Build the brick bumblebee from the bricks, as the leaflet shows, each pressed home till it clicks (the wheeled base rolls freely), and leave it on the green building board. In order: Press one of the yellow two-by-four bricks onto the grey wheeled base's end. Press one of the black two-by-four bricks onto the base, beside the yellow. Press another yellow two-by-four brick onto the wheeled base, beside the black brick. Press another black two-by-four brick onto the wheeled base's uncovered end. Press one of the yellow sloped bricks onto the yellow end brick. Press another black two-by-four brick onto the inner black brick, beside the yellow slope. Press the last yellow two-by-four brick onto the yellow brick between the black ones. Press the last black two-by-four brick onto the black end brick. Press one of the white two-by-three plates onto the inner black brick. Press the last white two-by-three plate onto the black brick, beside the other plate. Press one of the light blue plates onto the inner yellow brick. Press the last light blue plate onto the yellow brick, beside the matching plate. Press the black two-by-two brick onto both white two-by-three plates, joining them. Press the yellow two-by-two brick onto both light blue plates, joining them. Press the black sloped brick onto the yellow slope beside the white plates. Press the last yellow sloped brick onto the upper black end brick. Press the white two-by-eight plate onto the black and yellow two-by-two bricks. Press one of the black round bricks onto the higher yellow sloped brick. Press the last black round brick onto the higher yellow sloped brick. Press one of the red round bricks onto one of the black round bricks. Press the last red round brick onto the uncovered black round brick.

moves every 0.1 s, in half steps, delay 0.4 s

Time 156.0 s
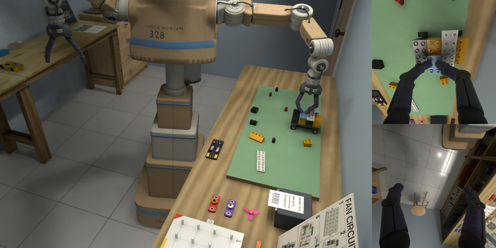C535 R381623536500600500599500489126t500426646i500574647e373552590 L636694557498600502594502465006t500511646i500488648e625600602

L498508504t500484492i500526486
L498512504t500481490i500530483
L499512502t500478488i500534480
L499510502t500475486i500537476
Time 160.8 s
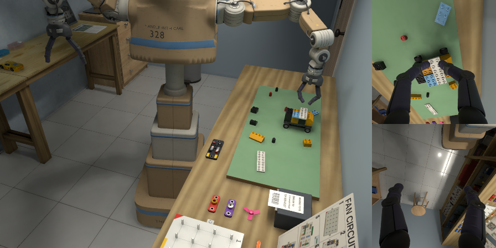C535 R381623536500600500599500489126t500426646i500574647e373552590 L645691574498600501579502438017t500517646i500484646e625594616

L511546514499514497500
L502528505
L497512501
L497504501
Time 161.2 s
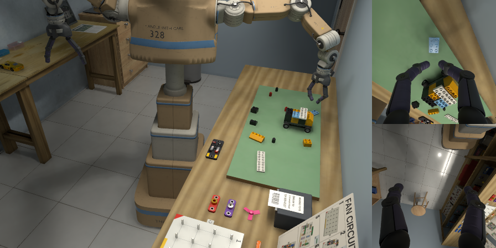C535 R381623536500600500599500489126t500426646i500574647e373552590 L660698587499600501556501417017t500517646i500484646e626595615

hold
hold
hold
L496504500
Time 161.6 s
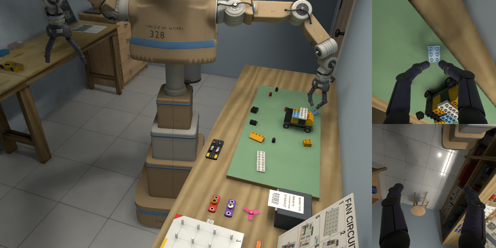C535 R381623536500600500599500489126t500426646i500574647e373552590 L662706588499600500550501414017t500517646i500484646e626598612

L496514500
L497524501
L497526501
L499522502
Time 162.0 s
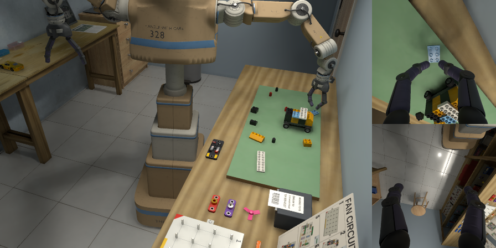C535 R381623536500600500599500489126t500426646i500574647e373552590 L661706588500600500551500414017t500517646i500484646e626598611

L498514504
L497506503
hold
hold
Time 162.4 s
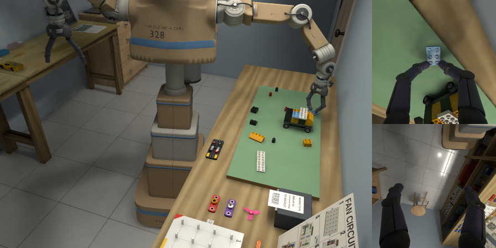C535 R381623536500600500599500489126t500426646i500574647e373552590 L661712588499600501551501414017t500517646i500484646e625601608

Lt500495500i500505500
L499496502
Lt500495500
Lt500495500i500499500
Lt500494500i500499500
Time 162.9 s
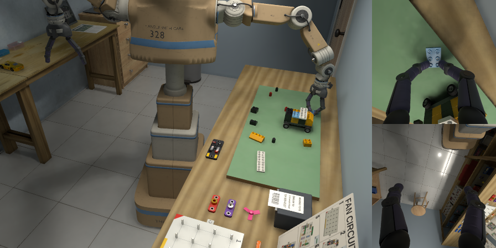C535 R381623536500600500599500489126t500426646i500574647e373552590 L661714588500600500551500414017t500517646i500484646e625602607

Lt500494500
Li500501499
Lt500488494i500519492
Lt500479487i500534482
Lt500472481i500544471
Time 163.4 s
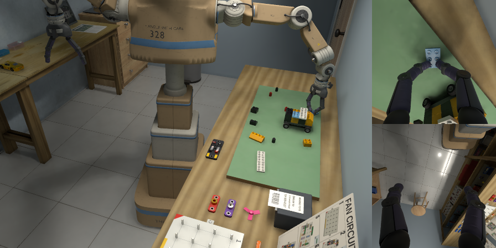C535 R381623536500600500599500489126t500426646i500574647e373552590 L661714588500600500551500414009t500511647i500485647e625602607

Lt500474483i500541474
Lt500479488i500533482
Lt500485492i500525488
Lt500484491i500527487
Lt500481489i500531484
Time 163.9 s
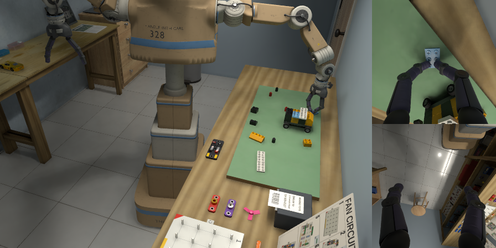C535 R381623536500600500599500490126t500426646i500574647e373552590 L661714588500600500551501414006t500508646i500485647e625602607

L499496502t500483490i500529485
L499486502498498499500t500484491i500527487
L497468501t500487493i500523489
L492440499500492500500
L484418493500482500500t500485492i500525488
L463412481502466501500t500482490i500529485e499470546
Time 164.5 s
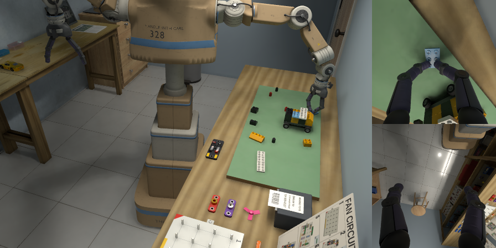C535 R381623536500600500599500489126t500426646i500574647e373552590 L661713588500600500551500414006t500508646i500485647e625602607

L441416465501452503500t500480489i500533482
L422444449501448503500t500477486i500537478
L408472441501448503500t500474484i500540475
L410490442501450503500t500472482i500543471
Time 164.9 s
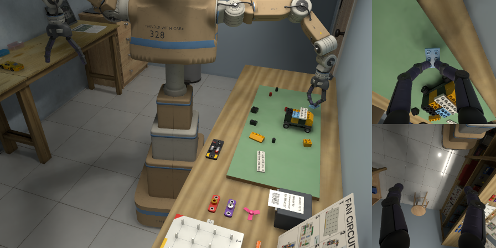C535 R381623536500600500599500489126t500426646i500574647e373552590 L659700586501600500560500420006t500508646i500485647e626595614

L421496451501458503500
L447502467501472503500
L472506485501486503500
L486504496t500474484i500540474
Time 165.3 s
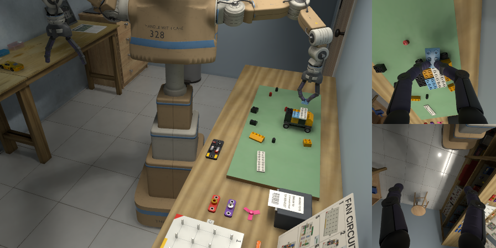C535 R381623536500600500599500489126t500426646i500574647e373552589 L641690575500600500585500448006t500508646i500485647e625593620

L496502500499500502500t500479488i500533481
Lt500485492i500525488
Lt500487493i500523489
hold
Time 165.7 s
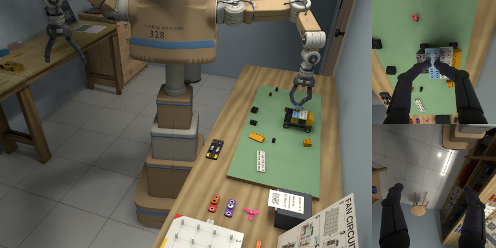C535 R381623536500600500599500490126t500426646i500574647e373552590 L632691568499600501593501465006t500508646i500485647e626595615

L498496504
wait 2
L499502502502500501500
L499508502503500503500
L497510501
L497508501
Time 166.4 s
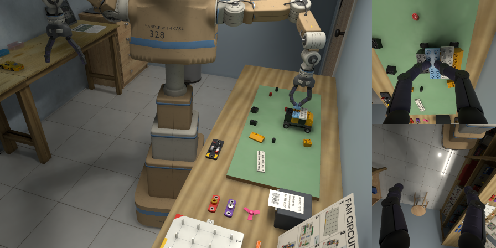C535 R381623536500600500599500489126t500426646i500574647e373552590 L632691568498600500593502464006t500508646i500485647e626595615

L499502502
hold
L498498504
hold
